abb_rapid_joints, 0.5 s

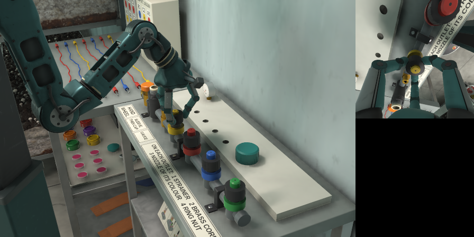R joints 39 2 124 -12 -88 -165, 330 -235 954, 0 0 -100, -53 85 0, 33, tips 0 -24 151, 22 13 151, -21 12 151. Torso joints 766. Base. Camera -559 -566 1468, 82 30 -48, 32 -95 -5
MoveAbsJ [39.2,1.6,124.1,-12.1,-87.5,-165.2], vmax, fine, tool0;
g_MoveTo 33.2;
Set_thumb [0.0,-24.3,151.0];
Set_index [22.4,12.9,151.1];
Set_middle [-21.3,12.3,150.8];
Set_torso [765.7];
Set_base [0.0,0.0,0.0];

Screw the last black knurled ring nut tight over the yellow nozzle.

MoveAbsJ [39.8,0.4,125.4,-11.6,-87.4,-165.5], vmax, fine, tool0;
g_MoveTo 18.1;
Set_thumb [0.0,-1.2,140.0];
Set_index [-6.8,-5.2,132.1];
Set_middle [6.5,-4.6,132.8];
Set_base [0.2,0.0,0.0];
